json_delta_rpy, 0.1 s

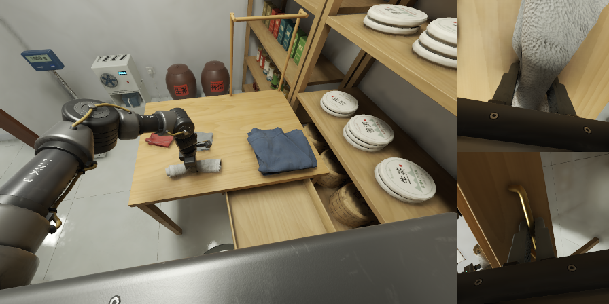R 108 -262 714, 84 0 -54, -54 -1 -84, 8. L 549 90 816, 0 0 -100, -100 0 0, 37. Base. Head -9 54. Camera 123 -11 1503, 58 -9 -81, -15 -99 0

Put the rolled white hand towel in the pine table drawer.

{"right": {"grip": 0.00}, "left": {"grip": 0.31}}
